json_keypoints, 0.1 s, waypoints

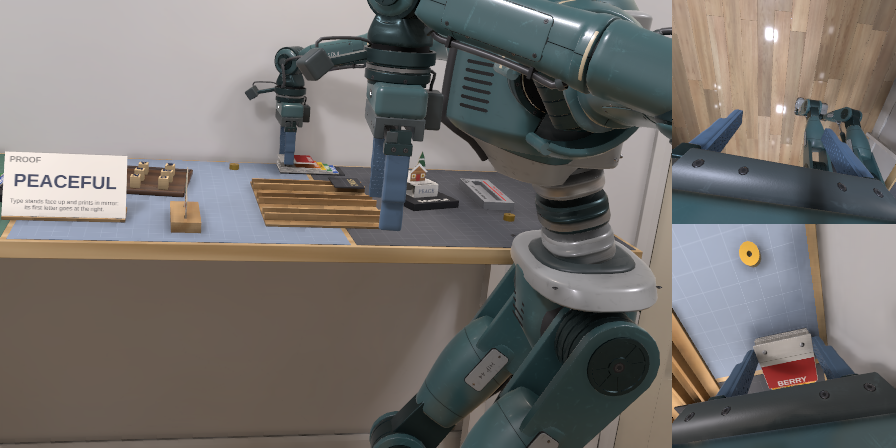R 376 -687 855, 0 0 -100, 14 -99 0, 75. L 276 366 1044, 0 0 -100, 0 -100 0, 110. Base. Camera 379 1194 1264, -6 -96 -29, -100 4 8
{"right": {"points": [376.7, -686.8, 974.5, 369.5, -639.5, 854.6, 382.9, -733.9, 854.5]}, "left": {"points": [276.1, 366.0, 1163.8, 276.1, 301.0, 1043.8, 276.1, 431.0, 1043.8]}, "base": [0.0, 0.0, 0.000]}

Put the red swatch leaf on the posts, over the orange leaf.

{"right": {"points": [376.7, -685.4, 969.6, 370.1, -641.9, 849.6, 382.6, -728.6, 849.5]}, "base": [0.3, -0.5, 0.001]}
